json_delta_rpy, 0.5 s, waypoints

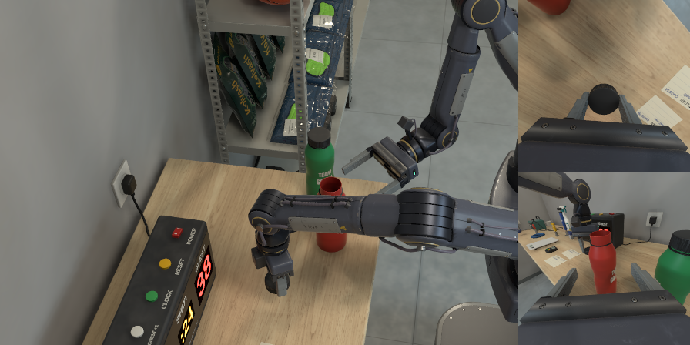R 473 29 152, 72 67 -21, 68 -73 0, 100. L 622 268 68, 0 1 -100, -53 85 1, 53. Camera 353 1129 1305, 22 -67 -71, -97 -23 -8

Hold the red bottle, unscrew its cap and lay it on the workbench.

{"right": {"position": {"x": -40.2, "y": -39.9, "z": 44.8}, "rotation": {"roll": -12.1, "pitch": 12.8, "yaw": -3.6}}, "left": {"position": {"x": -0.3, "y": 0.0, "z": -52.4}, "rotation": {"roll": 0.0, "pitch": -0.3, "yaw": 0.2}, "grip": 0.69}}
